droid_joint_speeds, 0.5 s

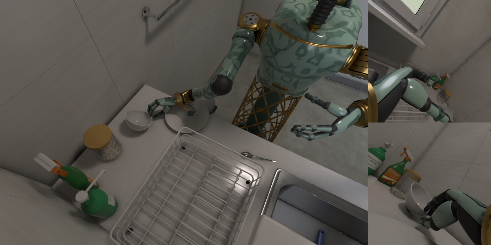R joints 74 -5 -36 97 43 74 54, 406 -421 35, 63 -40 -67, 37 -60 71, 14, tips 13 26 105, 18 52 106, 4 52 106. L joints 133 75 58 138 63 12 -46, 366 59 354, 1 -99 -11, -99 -3 14, 81, tips 13 10 103, 18 -89 104, 3 -89 105. Torso joints 692. Camera 735 -46 751, -43 -28 -86, -51 86 -2

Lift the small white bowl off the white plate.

[0.00, 0.00, 0.00, 0.00, 0.00, 0.00, 0.00, 1.00, 0.000, 0.013, 0.000, 0.000, -0.015, 0.001, 0.000, -0.016, 0.001, 0.00, 0.00, 0.00, 0.00, 0.00, 0.00, 0.00, 0.00, 0.000, 0.000, 0.000, 0.000, 0.000, 0.000, 0.000, 0.000, 0.000, 0.000]
